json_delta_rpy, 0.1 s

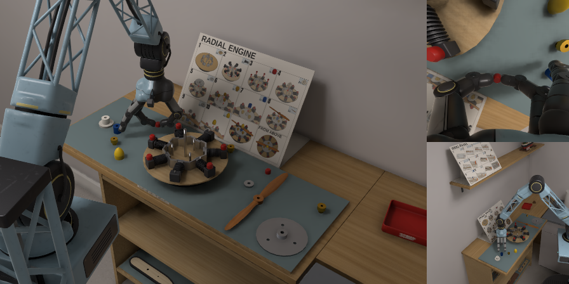R 683 10 947, 0 0 -100, -21 98 0, 12, tips 0 -20 158, 30 106 170, 0 15 160, -30 109 169. Base. Camera -526 -553 1844, 77 24 -59, 31 -95 1

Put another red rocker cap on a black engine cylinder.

{"arm": {"position": {"x": 0.0, "y": -0.2, "z": 0.9}, "grip": 0.00, "index": {"index_x": 0.0, "index_y": -1.1, "index_z": 0.8}, "middle": {"middle_x": 0.0, "middle_y": -1.0, "middle_z": 0.5}, "ring": {"ring_x": 0.0, "ring_y": -1.4, "ring_z": 0.6}}}
